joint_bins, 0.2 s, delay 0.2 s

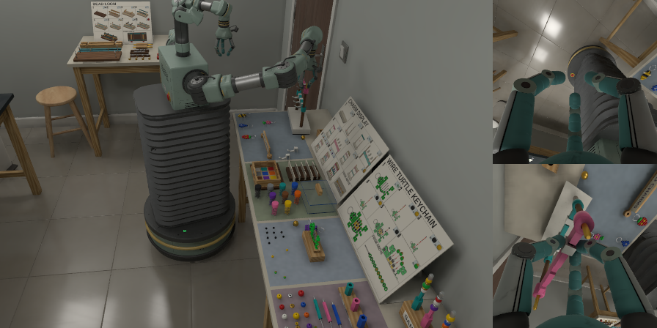R joints 107 31 -87 74 -127 136 16, 554 -202 1044, -5 2 -100, -94 35 5, 12, tips 0 -24 148, 7 5 147, -7 5 147. L joints 149 64 -125 128 157 -113 -127, 328 318 1036, 0 0 -100, 76 -65 0, 32, tips 0 24 146, 21 -12 147, -21 -12 147. Torso joints 277. Base. Camera -349 -1696 1867, 31 73 -61, 93 -36 3

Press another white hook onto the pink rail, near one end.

128 128 128 128 128 128 128 0 128 128 128 128 128 128 128 128 128 128 128 128 128 128 128 128 58 128 128 128 128 128 128 128 128 128 128 128 128 128
